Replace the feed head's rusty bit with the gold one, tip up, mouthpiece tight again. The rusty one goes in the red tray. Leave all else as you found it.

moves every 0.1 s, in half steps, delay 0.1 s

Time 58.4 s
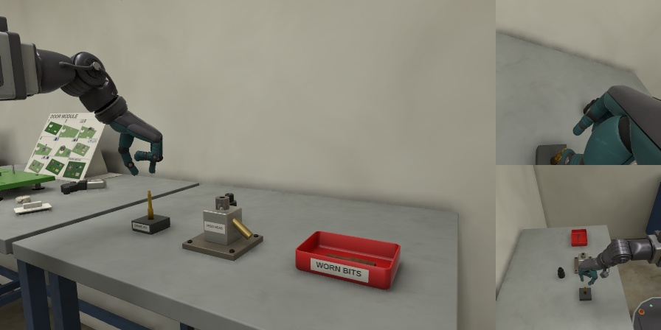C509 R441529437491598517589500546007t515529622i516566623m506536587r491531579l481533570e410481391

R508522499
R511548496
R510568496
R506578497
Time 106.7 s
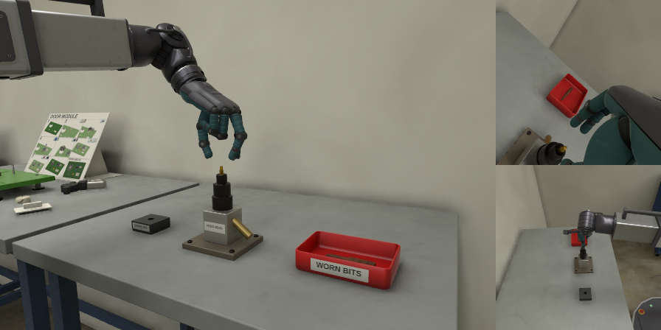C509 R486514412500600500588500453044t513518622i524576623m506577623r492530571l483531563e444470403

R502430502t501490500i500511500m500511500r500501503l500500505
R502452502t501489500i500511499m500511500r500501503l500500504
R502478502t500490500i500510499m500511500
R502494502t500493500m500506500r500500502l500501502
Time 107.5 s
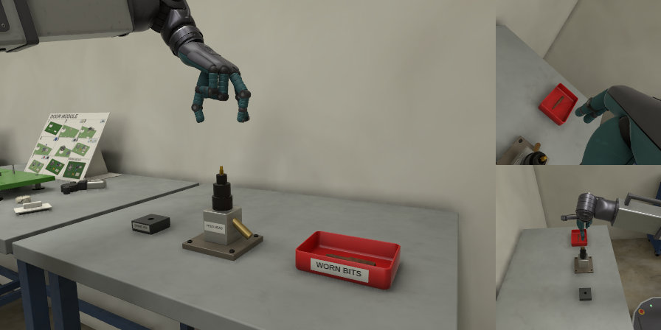C509 R486500412500600500588500453080t515500622i524595622m506596623r492531578l482531569e445456403

Rl500501501
hold
hold
hold
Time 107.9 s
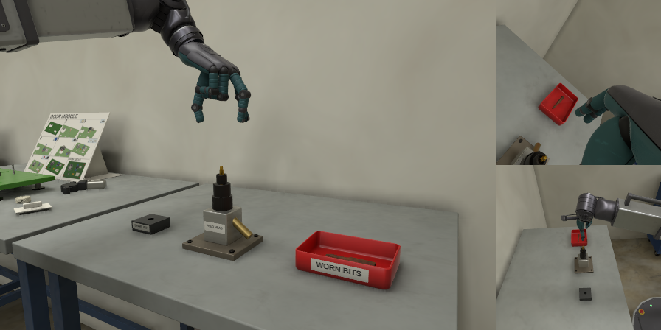C509 R486500412500600500588500453080t515500622i524595622m506596623r492531578l482532570e445456403

done
